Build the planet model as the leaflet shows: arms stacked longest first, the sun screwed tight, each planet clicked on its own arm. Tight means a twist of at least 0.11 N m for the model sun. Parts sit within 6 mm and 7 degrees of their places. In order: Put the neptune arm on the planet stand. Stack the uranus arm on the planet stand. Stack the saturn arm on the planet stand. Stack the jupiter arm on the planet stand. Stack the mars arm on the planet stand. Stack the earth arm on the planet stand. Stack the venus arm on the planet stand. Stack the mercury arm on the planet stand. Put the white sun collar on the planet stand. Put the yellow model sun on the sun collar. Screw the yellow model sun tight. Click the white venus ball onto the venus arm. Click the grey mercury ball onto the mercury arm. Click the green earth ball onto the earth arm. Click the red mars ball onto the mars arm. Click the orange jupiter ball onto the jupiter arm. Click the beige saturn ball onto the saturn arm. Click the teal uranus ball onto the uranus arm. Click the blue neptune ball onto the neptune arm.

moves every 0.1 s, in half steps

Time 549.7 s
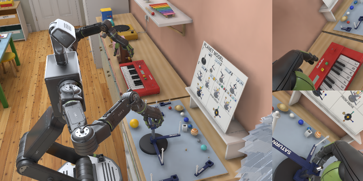C532 R506718509501600501597499525022t515528625i524565625m506565626r490543556l478542551e438674440 L466691663500600500402500521096t515512623i524395624m506394625r490460566l478461560e379668700

R500508500
hold
hold
hold
R500504498508500502500
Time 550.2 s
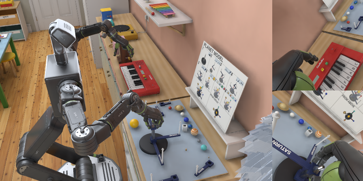C532 R506719509501600501597499525022t515528625i524565625m506565626r490543556l478542551e438674440 L466691663500600500402500521096t515512623i524395624m506394625r490460566l478461560e379668700

R501512496516500503500
R499522494525500505500
R499528494533500507500
R499532494537500508500
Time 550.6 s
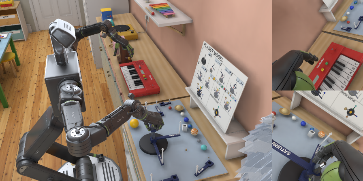C532 R506723509497598518597498524022t515528625i524565625m506564625r490543556l478542551e432673438 L466691663500600500402500521096t515512623i524395624m506394625r490460566l478461560e379668700

R501532494537500508500
R501538494527500508500
R501544496517500506500
R500546498
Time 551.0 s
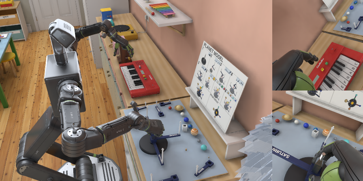C532 R506729508493593537597498524022t515528625i524565625m506564625r490543556l478542551e429672437 L466691663500600500402500521096t515512623i524395624m506394625r490460566l478461560e379668700

R500540500
R498524500
R498514500
hold
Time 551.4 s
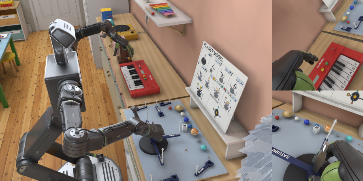C532 R507735508493592539597498524022t515528625i524565625m506564625r490543556l478542551e430673437 L466691663500600500402500521096t515512623i524395624m506394625r490460566l478461560e379668700

hold
R500506500
hold
Rt501521494i498491497m500490496
Rt500507498i499497499m500496499
Rt500499500i500501500m500501500
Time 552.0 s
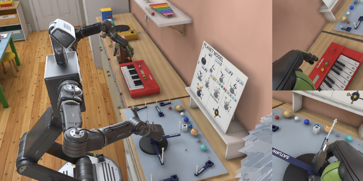C532 R507736508493592539597498524023t515527625i524565625m506564625r490543556l478542551e430673437 L466691663500600500402500521096t515512623i524395624m506394625r490460566l478461560e379668700

Rt500497500i500503500m500503500
Rt500496500i500505500m500505500
R498502502t500491499i500512500m500512500r500498503l500498504
Ri500509500m500513500r500497504l500499503
